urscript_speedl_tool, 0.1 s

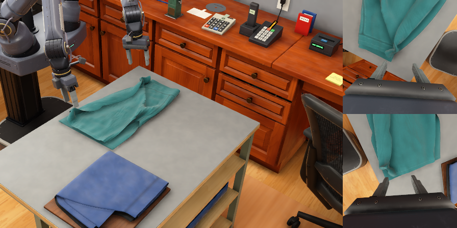R -333 1080 1415, 18 98 -12, 64 -21 -74, 62. L -86 1082 1733, 14 99 -9, -95 16 28, 70. Base. Camera 1189, 3 62 78, 100 -6 0

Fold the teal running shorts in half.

speedl(in_tool([-0.005, 0.043, 0.014, 0.37, -0.12, -0.38]), a=5) # right
rq_move(112) # right
speedl(in_tool([0.001, -0.003, 0.000, -0.25, -0.08, 0.43]), a=5) # left
rq_move(92) # left
set_base([0.000, 0.000, 0.00])
